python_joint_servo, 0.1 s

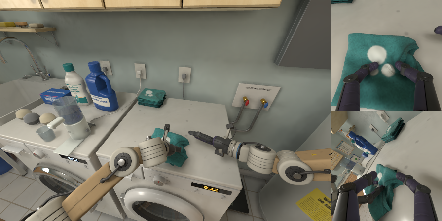R joints 81 61 -125 117 30 -15 -150, 487 -199 74, 76 60 -26, 24 -62 -75, 39, tips 0 -29 146, 0 27 147. L joints 44 -8 -53 86 -26 -77 150, 489 -84 22, 63 -30 -71, -43 -90 0, 35, tips 0 26 146, 0 -25 147. Torso joints 456. Base. Head -9 36. Camera 111 -15 492, 80 -12 -58, -15 -99 0
right.servo_j([1.418, 1.072, -2.184, 2.043, 0.516, -0.267, -2.618])
right.gripper.move(0.039)
right.move_thumb(0.000, -0.029, 0.146)
right.move_index(0.000, 0.027, 0.147)
left.servo_j([0.761, -0.135, -0.931, 1.496, -0.450, -1.336, 2.619])
left.gripper.move(0.035)
left.move_thumb(0.000, 0.026, 0.146)
left.move_index(0.000, -0.025, 0.147)
torso.move(0.456)
base.move(0.000, 0.000, 0.000)
head.move(-0.151, 0.620)

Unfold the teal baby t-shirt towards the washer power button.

right.servo_j([1.419, 1.068, -2.183, 2.042, 0.514, -0.270, -2.616])
right.gripper.move(0.040)
right.move_index(0.000, 0.028, 0.147)
left.servo_j([0.760, -0.134, -0.929, 1.494, -0.451, -1.332, 2.618])
left.move_thumb(0.000, 0.026, 0.145)
base.move(-0.019, -0.040, 0.010)
